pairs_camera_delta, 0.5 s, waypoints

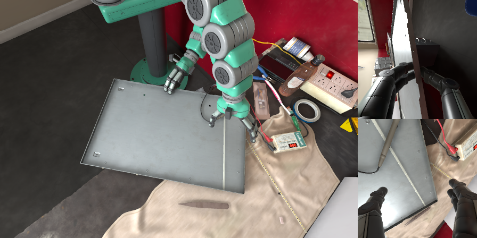R 178 36 588, 19 66 72, 85 26 -46, 126, tips 0 -72 146, 12 72 147, -12 72 147. L -39 -121 735, -55 82 13, 26 2 96, 1, tips 0 10 144, 12 -8 146, -12 -8 146. Camera 1395, 2 -40 -92

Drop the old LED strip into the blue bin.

R: position x=+0 y=-2 z=+8 rotation rx=+2.0 ry=-3.4 rz=-2.4 grip=-37 thumb thumb_x=+0 thumb_y=+16 thumb_z=+0 index index_x=+0 index_y=-23 index_z=+0 middle middle_x=+0 middle_y=-23 middle_z=+0 | L: position x=+0 y=+0 z=+0 rotation rx=+0.2 ry=+0.1 rz=+0.0 grip=-1 thumb thumb_x=+0 thumb_y=-13 thumb_z=-7 index index_x=+0 index_y=+5 index_z=-2 middle middle_x=+0 middle_y=+6 middle_z=-2
